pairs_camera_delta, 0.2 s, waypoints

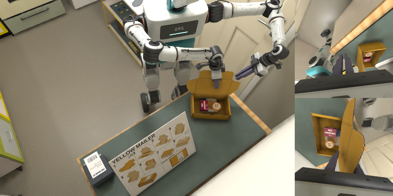R 399 -86 1176, 30 48 82, 7 -87 48, 41. L 547 -128 1225, -47 40 79, -7 87 -48, 8. Base. Camera 1961, -3 -49 -87

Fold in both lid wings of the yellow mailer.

R: position x=-1 y=+14 z=-8 grip=-40 | L: position x=+0 y=+0 z=+0 rotation rx=+0.1 ry=+0.0 rz=+0.1 grip=+1 | base forward=+0 left=+0 turn_left=+0.0
